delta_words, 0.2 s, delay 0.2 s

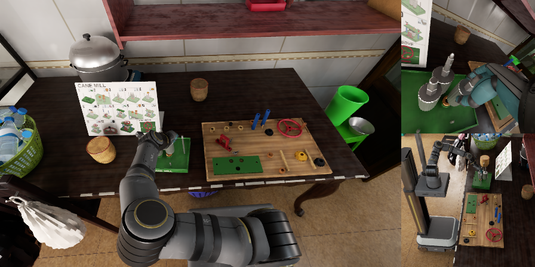R -145 653 455, -20 96 17, 63 0 77, 35, tips 13 15 104, 17 62 105, 3 62 106. Base. Camera 1542, 0 79 61, 100 0 0

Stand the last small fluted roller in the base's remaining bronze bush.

R left 1 down 3 near 3 cw 1 close 15t502526492i499483495m500489497 B500500500
